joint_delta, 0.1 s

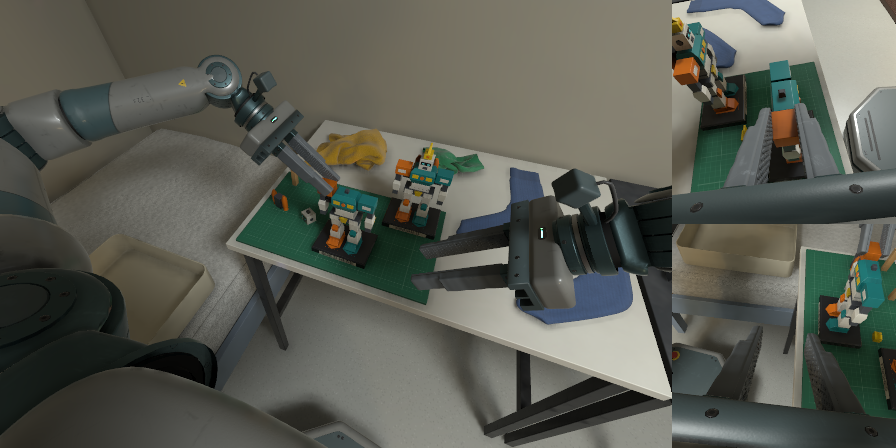R joints 131 22 -139 135 -131 -7 48, 402 51 209, -10 74 -66, 99 13 0, 47. L joints 66 77 -65 114 -53 60 -58, 511 282 184, 10 -77 -62, -99 -12 -1, 25. Torso joints 614. Camera 123 41 577, 58 33 -75, 50 -87 0

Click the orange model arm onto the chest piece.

L488502496502493485492475
